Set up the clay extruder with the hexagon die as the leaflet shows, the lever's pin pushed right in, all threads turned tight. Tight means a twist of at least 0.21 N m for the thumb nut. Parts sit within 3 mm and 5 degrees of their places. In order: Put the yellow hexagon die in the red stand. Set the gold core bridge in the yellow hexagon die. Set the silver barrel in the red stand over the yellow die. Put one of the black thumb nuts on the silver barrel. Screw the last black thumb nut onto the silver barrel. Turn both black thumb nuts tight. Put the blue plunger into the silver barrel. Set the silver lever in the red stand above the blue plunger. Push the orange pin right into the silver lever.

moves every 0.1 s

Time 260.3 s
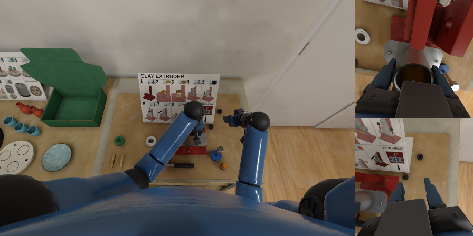C562 R567687353487584553597500525048e556652246 L518693335500600505600500499080e468647271

hold
R501503504 L500495500500500500508
R504512513 L500484500
R507523523 L499474499
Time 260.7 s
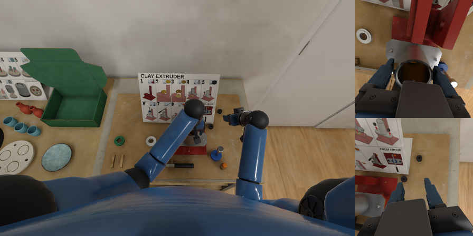C562 R568691357487584553597500525048e557652248 L517689335500600505600500499088e468647271

R510535532 L499468496502501499500
R510542538 L497471487505504496491
R507544541500501501500 L491483469511510492500
R501542541501500502500 L483498456515515492479
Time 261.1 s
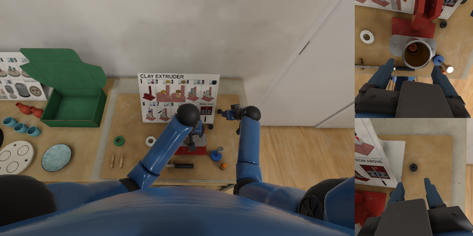C562 R571709374486584553597501524048e560651263 L514679325509598517599493489088e462650263

R493539539 L474511452513517496500
R489534534500500499500 L469523456509518501467
R490527525 L467534463506519505500
R494519515500500498500 L468539468504517506490
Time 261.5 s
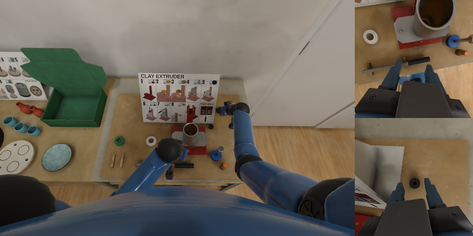C562 R568723388486584553597501525048e563645282 L502690308513596526592498461050e441652240

R498509506 L471540468505515503500
R500502501 L473539467507513499500
L476535465507511496500
L480529467506508495500
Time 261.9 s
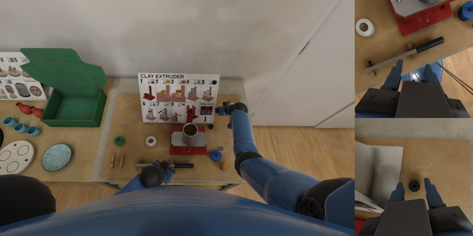C562 R567724388487584553597500525048e563644285 L490707293520593532583501445050e422645223

L485522475504505495500
L491514485502502497500
L497506494501501499500
hold
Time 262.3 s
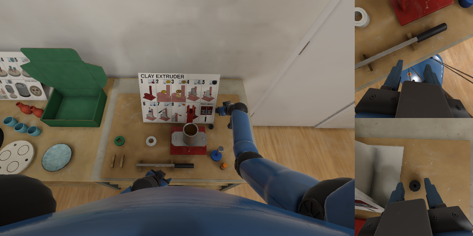C562 R568724388487584553597500525048e563644284 L487712287524591534582500442050e413640218

hold
hold
hold
hold
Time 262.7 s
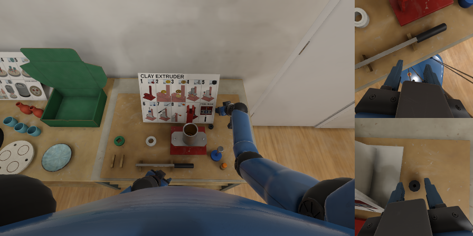C562 R567724388487584553597500525048e563644285 L487712287524591534581500442050e413640218

R499499500
hold
hold
hold
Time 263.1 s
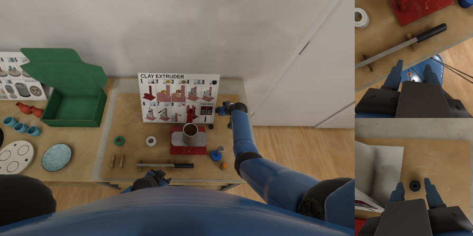C562 R567724388487584553597500525048e563644284 L487712287524591534581500442050e413640218

R500505499
R501510499
R501510500
R500509500500500500460
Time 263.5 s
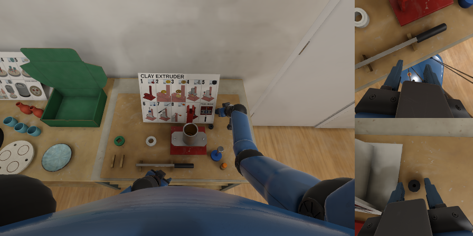C562 R567728388487584553597500525048e563643286 L487712287524591534581500442050e413640218

R500506500500500501460
R500503500500500501460
R500500500500500500460
R500500500500500499471
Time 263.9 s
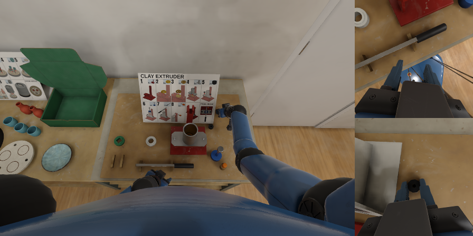C562 R567729388486584553597500525028e564643287 L487712287524591534581500442050e413640218

hold
hold
hold
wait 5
R502488496500502500500
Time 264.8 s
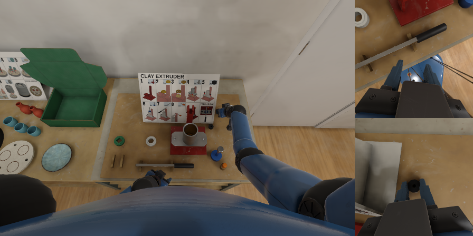C562 R567729388487584553597500524028e563643287 L487712287524591534581500442050e413640218

R504475490500505500500
R505467481500508499500 L500499499
R505463474500510499500
R502459470500512499500
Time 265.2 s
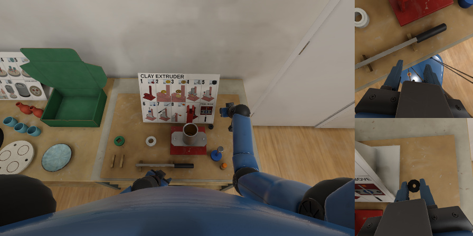C562 R570714379495584554599499512028e561649272 L487712287524591534581500442050e413640218

R499455466500514499500
R493455464500515499500
R486456464501515499500
R478459466501514500500
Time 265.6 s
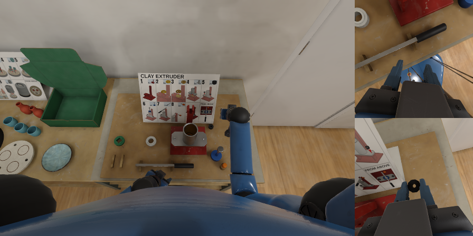C562 R565694364508583555599497490028e557652254 L487712287524591534581500442050e413640218

R470462467501513501500
R464466469501511502500
R459470471501510502500
R455473473500510503500
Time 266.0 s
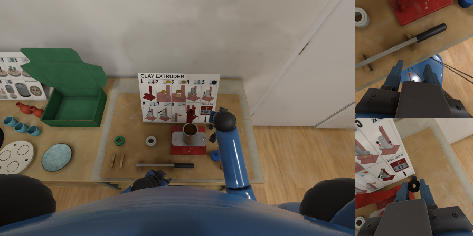C562 R552681352515583554597499475028e557652244 L487712287524591534581500442050e413640218

R451476475500510503500
R449480477501510503500
R447483479501510503500
R445486481501511503500
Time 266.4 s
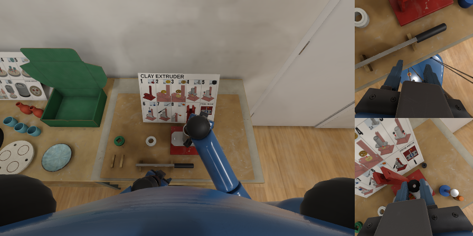C562 R527671340520582553591504458028e557652246 L487712287524591534581500442050e413640218

R444490482500512502500
R444499484499516502500
R445509487499522501500
R456525492498526500500
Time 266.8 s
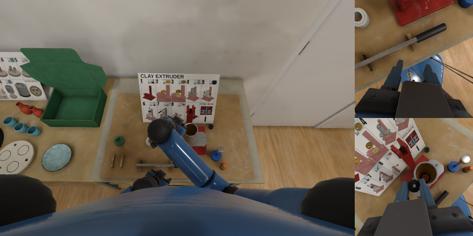C562 R507672334531583547578506438028e545651257 L487712287524591534581500442050e412640218

R471542499496527499500
R487551503496523499500 L500500500
R497553504497516499500
R501546503498509500500
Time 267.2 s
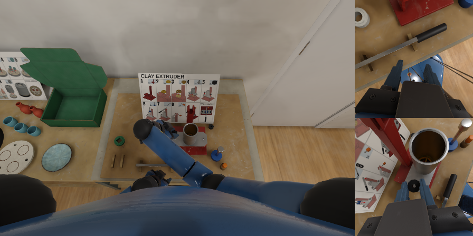C562 R499695335547583528552500414028e533647266 L487712287524591534581500442050e413640218

R502533501499504501500
R501518500500501501500
R500507499
hold
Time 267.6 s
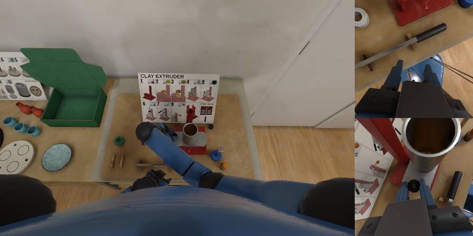C562 R499702335547584527550500413028e532647268 L487712287524591534581500442050e413640218

hold
R500500501
R501505501
R501509501
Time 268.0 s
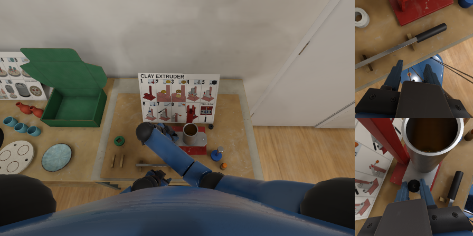C562 R499703335547584527550500413028e532647267 L487712287524591534581500442050e413640218

R500509500
R500507500
R501506500
R501502500
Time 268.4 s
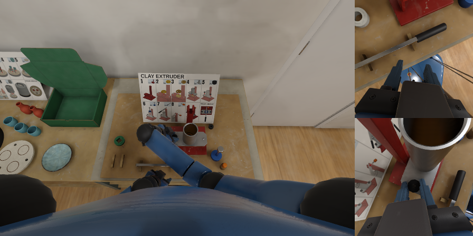C562 R499706335547584527550500413028e532647268 L487712287524591534581500442050e413640218

hold
hold
R500500500
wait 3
R501500500500500500510
R501500500500500500509
hold
hold
